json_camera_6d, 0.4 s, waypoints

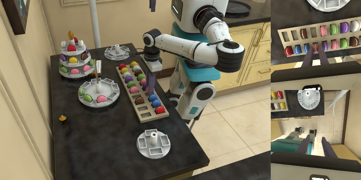R 101 -492 1303, 1 77 64, -10 -63 77, 50. L 69 -9 1032, 0 77 64, -31 -61 73, 21. Base. Camera 707, -1 -77 -64
{"right": {"position": [0.101, -0.492, 1.303], "rotation": [-0.995, 0.069, -0.075, -0.102, -0.635, 0.766], "gripper": 0.050}, "left": {"position": [0.069, -0.009, 1.032], "rotation": [-0.951, 0.200, -0.235, -0.309, -0.609, 0.730], "gripper": 0.021}, "base": [0.000, 0.000, 0.000]}

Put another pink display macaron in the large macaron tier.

{"right": {"position": [0.101, -0.492, 1.303], "rotation": [-0.995, 0.069, -0.075, -0.102, -0.635, 0.766], "gripper": 0.050}, "left": {"position": [0.037, -0.052, 0.990], "rotation": [-0.900, 0.238, -0.365, -0.434, -0.572, 0.696], "gripper": 0.015}, "base": [0.000, 0.000, 0.000]}
